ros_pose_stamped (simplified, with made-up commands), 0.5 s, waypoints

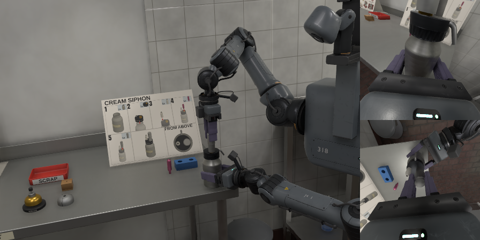R 281 -392 1048, 0 1 -100, 45 89 1, 26. L 272 -407 900, -2 -99 -14, -100 1 0, 70. Base. Camera 1165 421 1504, -64 -70 -31, -72 69 -8
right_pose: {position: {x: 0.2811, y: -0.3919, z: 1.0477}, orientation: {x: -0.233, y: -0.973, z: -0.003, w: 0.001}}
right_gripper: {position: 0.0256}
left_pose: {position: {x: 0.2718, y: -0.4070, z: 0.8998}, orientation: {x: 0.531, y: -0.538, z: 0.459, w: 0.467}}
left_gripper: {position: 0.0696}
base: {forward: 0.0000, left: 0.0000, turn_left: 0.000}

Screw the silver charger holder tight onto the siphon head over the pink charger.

right_pose: {position: {x: 0.2812, y: -0.3919, z: 1.0478}, orientation: {x: -0.196, y: -0.981, z: -0.003, w: 0.000}}
right_gripper: {position: 0.0406}
left_pose: {position: {x: 0.2717, y: -0.4069, z: 0.8999}, orientation: {x: 0.532, y: -0.539, z: 0.458, w: 0.465}}
left_gripper: {position: 0.0599}
